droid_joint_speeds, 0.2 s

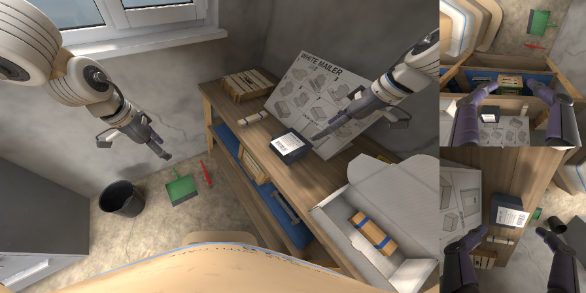R joints 136 54 -123 112 -67 20 19, 412 -320 213, 22 19 -96, -65 76 1, 87, tips 0 -54 147, 0 49 147. L joints 117 38 -99 125 -69 10 35, 365 168 181, 17 -24 -96, 82 57 0, 50, tips 0 33 146, 0 -33 146. Torso joints 469. Base. Head 0 52. Camera 99 -1 531, 61 0 -79, 0 -100 0

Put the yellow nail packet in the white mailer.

[0.12, 0.38, -0.13, -0.36, -0.31, -0.10, -0.20, 0.27, 0.000, -0.015, -0.004, 0.000, 0.047, -0.003, 0.00, 0.00, 0.00, 0.00, 0.00, 0.00, 0.00, 0.61, 0.000, 0.000, 0.000, 0.000, 0.000, 0.000, 0.000, 0.000, 0.000, 0.00, 0.00, 0.00]
